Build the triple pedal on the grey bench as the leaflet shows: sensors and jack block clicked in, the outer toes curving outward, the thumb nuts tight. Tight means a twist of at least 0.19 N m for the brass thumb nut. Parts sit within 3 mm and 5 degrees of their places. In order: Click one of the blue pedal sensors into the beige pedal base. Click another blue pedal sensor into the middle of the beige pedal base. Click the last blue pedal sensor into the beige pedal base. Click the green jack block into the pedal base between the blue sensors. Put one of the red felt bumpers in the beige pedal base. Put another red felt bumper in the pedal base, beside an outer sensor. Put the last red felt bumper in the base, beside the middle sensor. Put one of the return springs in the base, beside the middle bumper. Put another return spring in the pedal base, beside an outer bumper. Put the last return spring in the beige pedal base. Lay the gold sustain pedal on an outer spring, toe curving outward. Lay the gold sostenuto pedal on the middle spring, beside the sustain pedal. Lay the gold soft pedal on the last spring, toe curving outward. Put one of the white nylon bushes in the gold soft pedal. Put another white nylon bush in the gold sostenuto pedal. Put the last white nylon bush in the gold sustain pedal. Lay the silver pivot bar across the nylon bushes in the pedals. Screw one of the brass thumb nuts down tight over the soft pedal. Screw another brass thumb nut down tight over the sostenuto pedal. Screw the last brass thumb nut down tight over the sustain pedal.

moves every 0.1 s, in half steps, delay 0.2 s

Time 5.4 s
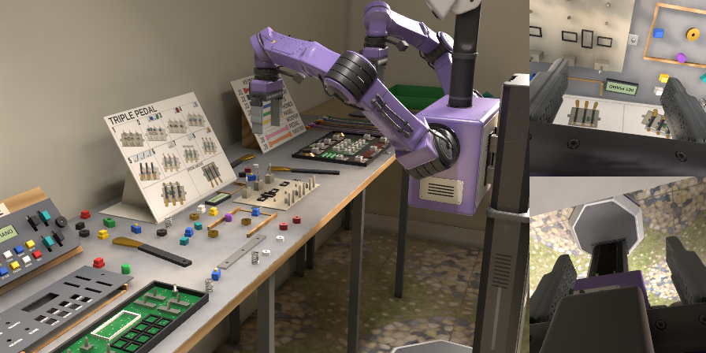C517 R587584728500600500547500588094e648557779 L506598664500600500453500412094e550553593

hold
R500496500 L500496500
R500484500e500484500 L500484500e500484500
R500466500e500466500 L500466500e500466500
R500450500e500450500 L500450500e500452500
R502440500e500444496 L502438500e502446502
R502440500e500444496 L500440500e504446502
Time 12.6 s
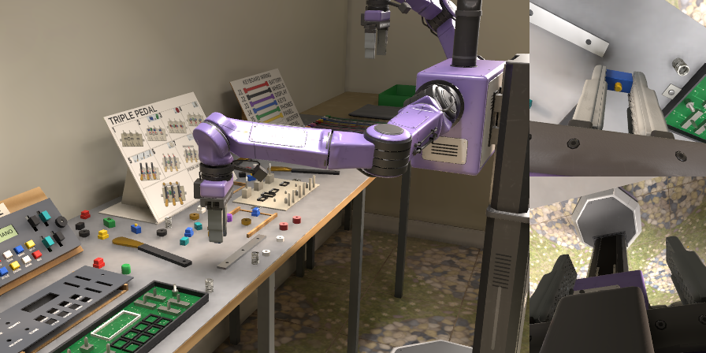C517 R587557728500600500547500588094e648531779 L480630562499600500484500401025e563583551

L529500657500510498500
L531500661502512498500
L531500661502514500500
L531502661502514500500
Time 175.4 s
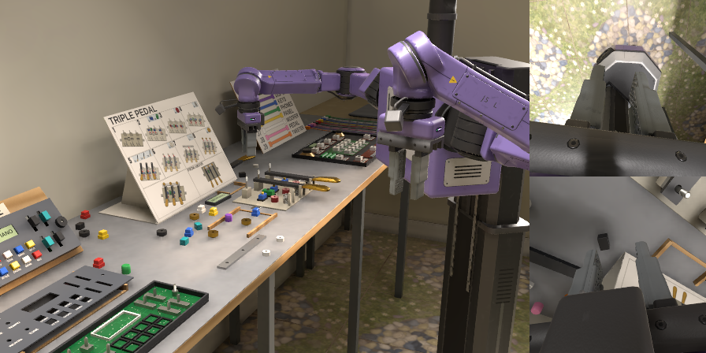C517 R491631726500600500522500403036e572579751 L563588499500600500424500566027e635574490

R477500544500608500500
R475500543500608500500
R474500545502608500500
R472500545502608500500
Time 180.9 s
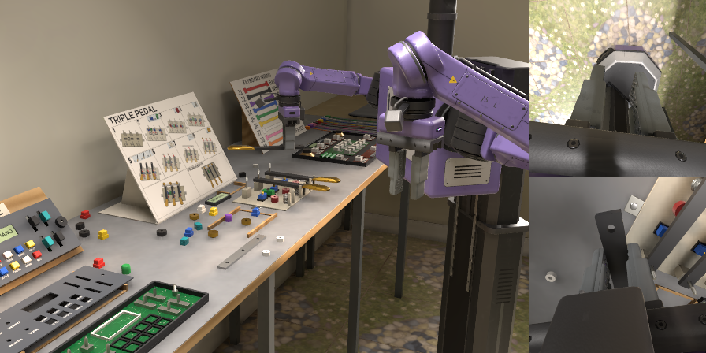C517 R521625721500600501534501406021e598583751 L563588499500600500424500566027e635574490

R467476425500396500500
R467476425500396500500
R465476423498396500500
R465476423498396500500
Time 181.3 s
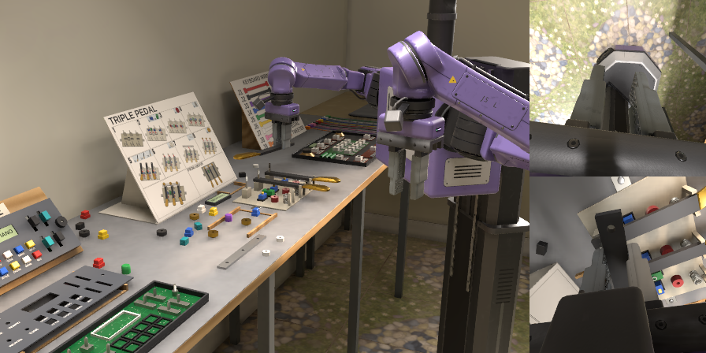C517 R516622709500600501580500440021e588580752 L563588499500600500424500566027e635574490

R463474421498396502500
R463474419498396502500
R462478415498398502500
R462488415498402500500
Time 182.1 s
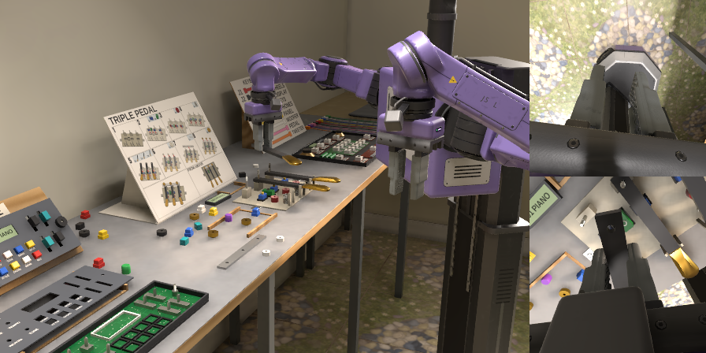C517 R502617680500600501580499560021e556571745 L563588499500600500424500566027e635574490

R494576483498444500500
R497560494498460502500
R500536498498478500500
hold
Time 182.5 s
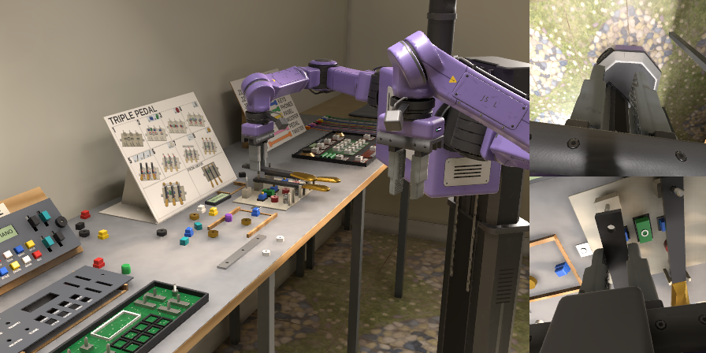C517 R499630674500600501549499587021e549573741 L563588499500600500425500566027e635574490

hold
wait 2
R498500502
R496502502498502498500
R496506502
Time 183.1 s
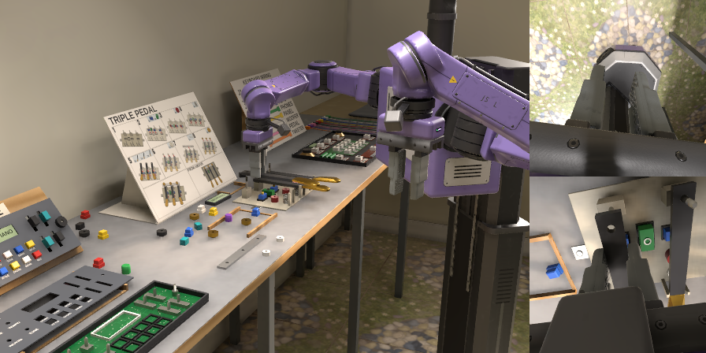C517 R499633674500600500543500590021e549574741 L563588499500600500424500566027e635574490

R498508500
R500510500
R502510500
R502510500
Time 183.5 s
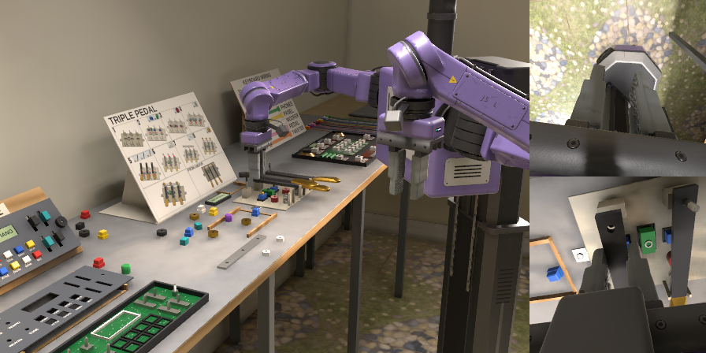C517 R499635674500600500544500590021e549574741 L563588499500600500424500566027e635574490

R500508500
R500508500
R500508500
R500506500
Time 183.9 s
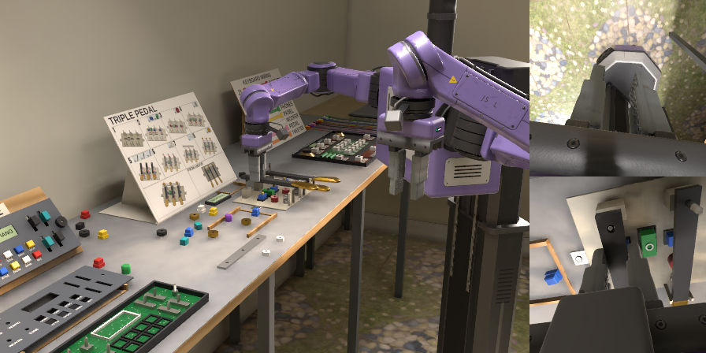C517 R499636674500600500544500590021e549574741 L563588499500600500424500566027e635574490

hold
R502500500
R502500500
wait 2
R500500500500500500500
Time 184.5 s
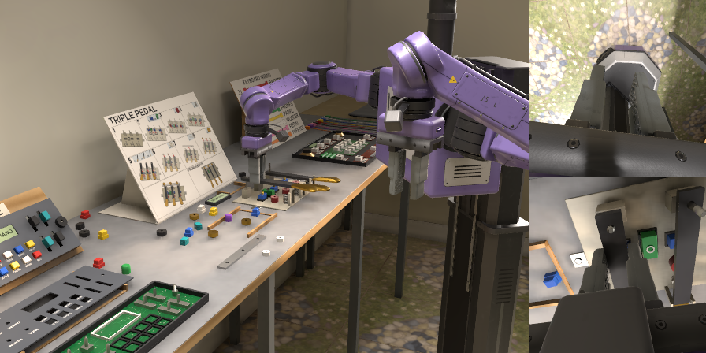C517 R499637674500600500544500590021e549574741 L563588499500600500424500566027e635574490

R500502498
R500506498
R502510498
R502510500
R500510500
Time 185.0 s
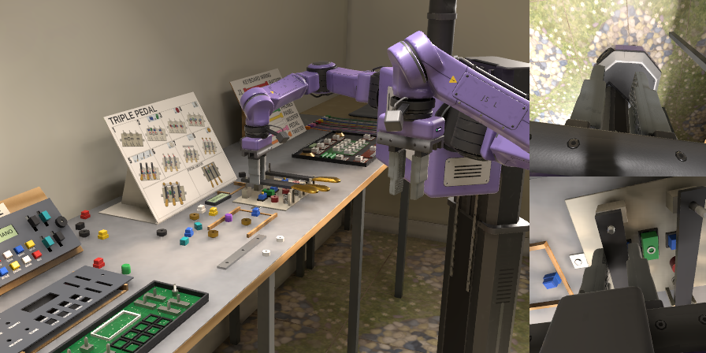C517 R499638674500600500544500590021e549575741 L563588499500600500424500566027e635574490

R500510500
R500512500
R500512500
R500510500
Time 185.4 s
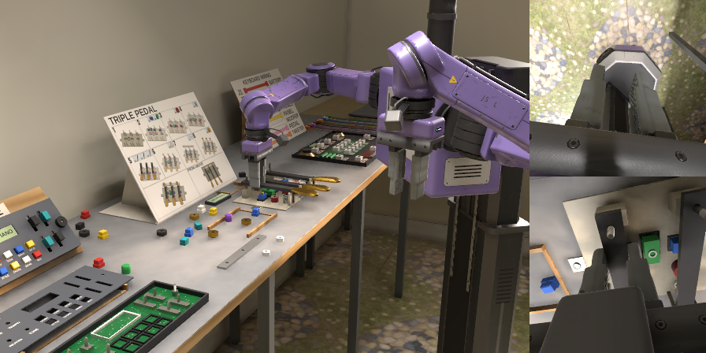C517 R499641674500600500544500590021e548575741 L563588499500600500424500566027e635574490

R500510500
R502510500
hold
hold
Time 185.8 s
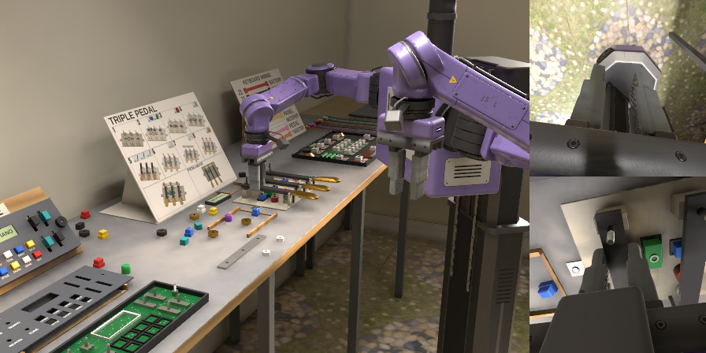C517 R499643674500600500544500590021e548576741 L563588499500600500424500566027e635574490

R500500500
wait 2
R500502500500500500510
R500502500500500500506
hold
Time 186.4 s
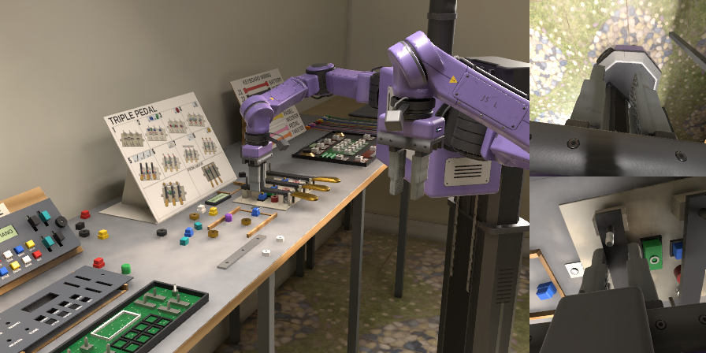C517 R499643674500600500544500590021e548576741 L563588499500600500424500566027e635574490

hold
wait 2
R500480500
R500460496500500500505
R504444486
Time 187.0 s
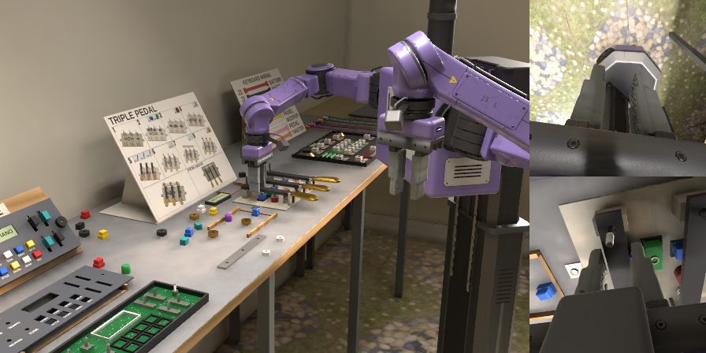C517 R499643674500600500544500590027e548576741 L563588499500600500424500566027e635574490

R505444472
R510454451
R512468431
R520484404e438496448
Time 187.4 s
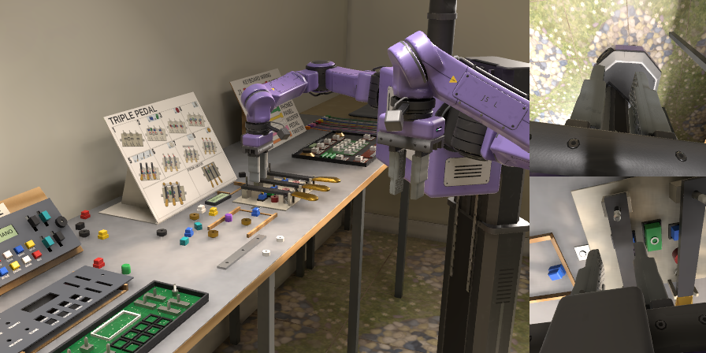C517 R500633669500600500544500590032e546573739 L563588500500600500424500566027e635574490

R523494380e424500430
R529500360e414504409
R530500354e416502395
R530500351e422504382
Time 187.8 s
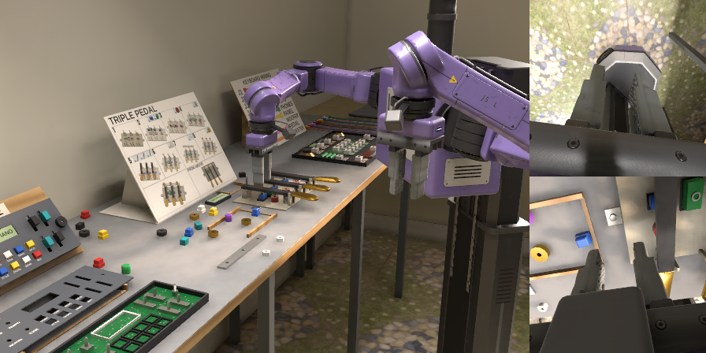C517 R503631649500600500544500590032e533572727 L563588499500600500424500565027e635574490

R530500351e431506371
R530502351e443508368
R529504356e456512366
R525512372
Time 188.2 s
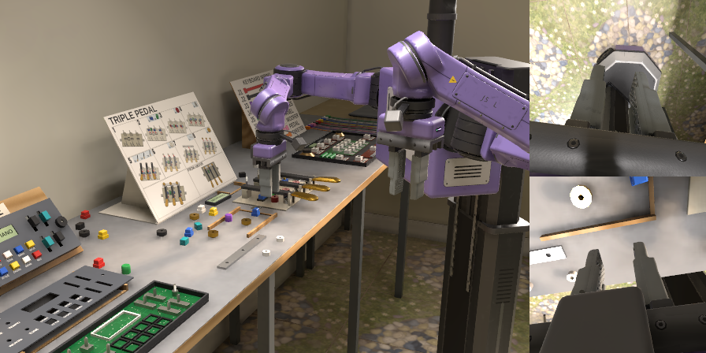C517 R508631622500600501544499590032e519573705 L563588499500600500424500566027e635574490

R521520396
R512528433
R506532464
R501524488
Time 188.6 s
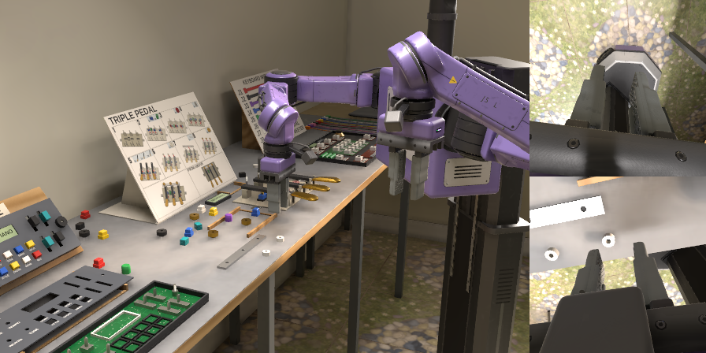C517 R512634602500600501544499590032e515575686 L563588499500600500425500566027e635574490

hold
R498502500
hold
hold
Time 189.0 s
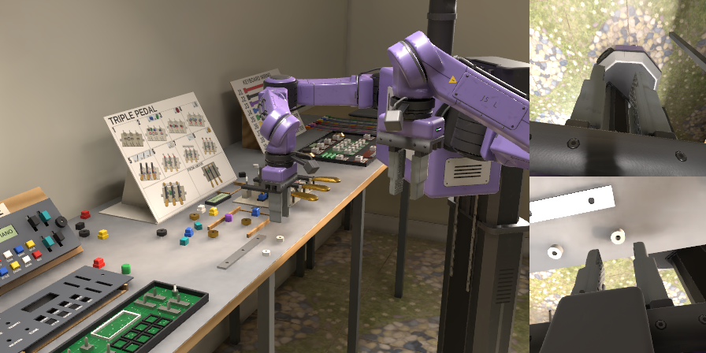C517 R513637600500600500544500590032e515577684 L563588499500600500425500566027e635574490

R500516500
R502536500
R502556500
R502564500
R500554500500502500500
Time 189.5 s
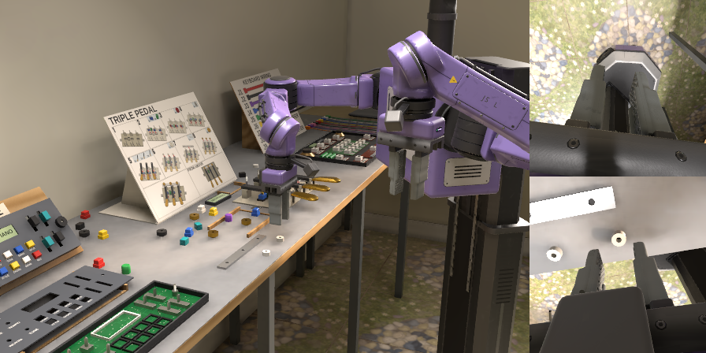C517 R513640600500600500544500590032e515578684 L563588499500600500424500566027e635574490

R500540500
R500520502
hold
R500500500
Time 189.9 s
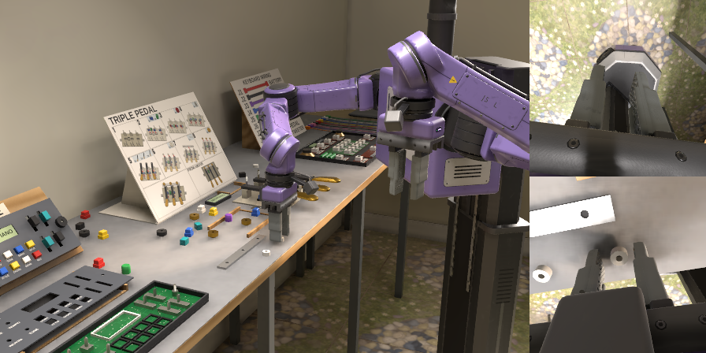C517 R513650600500600500545500589032e515583683 L563588499500600500424500566027e635574490

hold
R500500500500500500480
hold
hold
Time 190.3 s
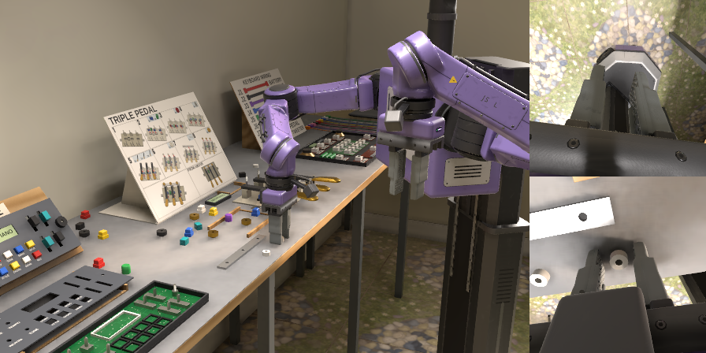C517 R513651600500600500545500589016e515584683 L563588499500600500424500566027e635574490

hold
R500500500500500500495
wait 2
R502476500
R500450502
R497422512e498464518
R493414523
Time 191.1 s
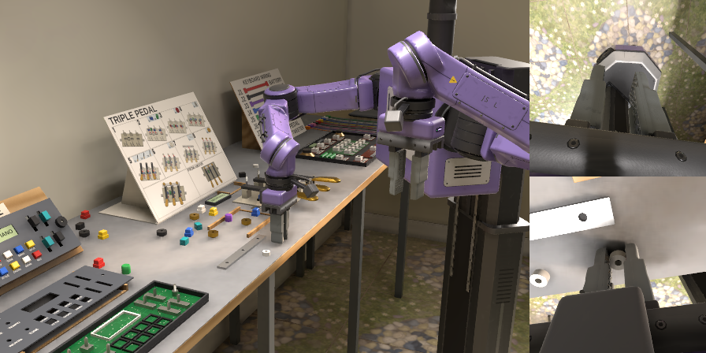C517 R513649600500600500545500589017e515582684 L563588499500600500424500566027e635574490

R489422543500502500500
R482440562
R473464587500506500500
R469482607502510498500
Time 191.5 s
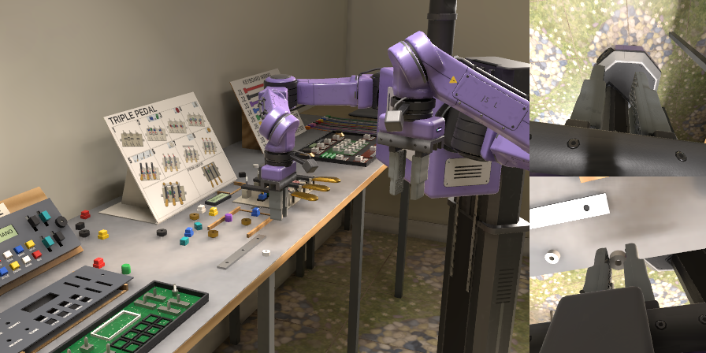C517 R512636604500600500545501589017e515576688 L563588499500600500424500566027e635574490

R462496630502514498500
R458500648502516498500e551500625
R455502660502518500500e565502627
R452502661502518500500e576502620
